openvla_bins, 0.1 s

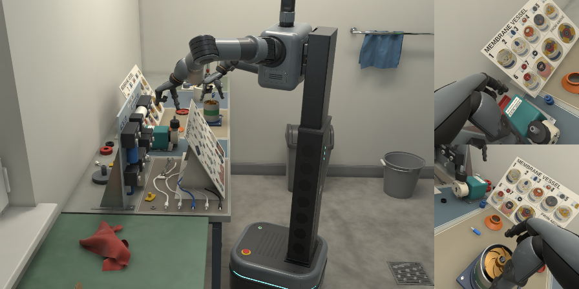R -31 -248 2512, 2 97 26, -98 7 -18, 69, tips 17 -13 122, 29 101 125, 6 44 74, -13 40 66. L -230 -178 2187, -2 91 42, 93 17 -33, 67, tips 17 10 123, 29 -102 125, 6 -44 75, -13 -40 66. Base. Camera 949, 1 -91 -41

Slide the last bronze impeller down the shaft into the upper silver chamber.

129 128 129 129 128 127 180 128 130 129 127 125 129 128 128 128 128 128 128 128 128 128 128 128 128 178 128 128 128 128 128 128 128 128 128 128 128 128 128 128 128
